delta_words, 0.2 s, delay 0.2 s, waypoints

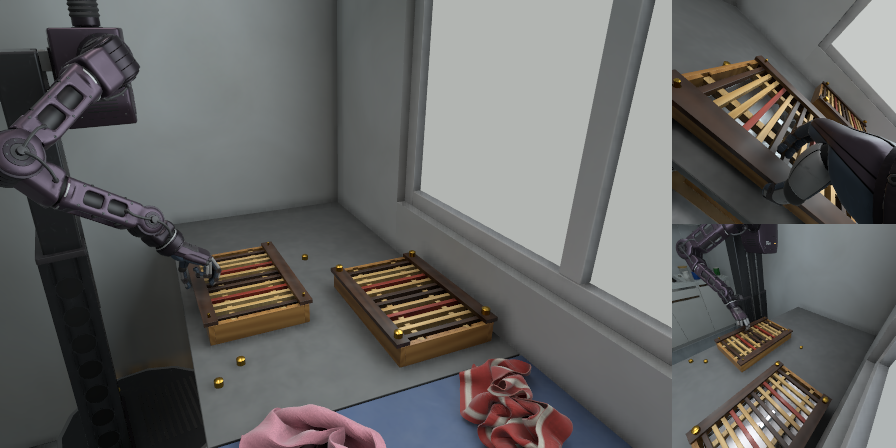R -328 548 972, -1 100 1, 92 1 39, 42, tips 12 12 105, 20 66 106, 5 66 105, -8 34 55, -18 32 49. Base. Camera 614, 0 38 92, 100 1 0

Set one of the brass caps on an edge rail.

R right 30 up 40 away 30 tipnear 1t500500500i500501500m500500500r500500500l500500501
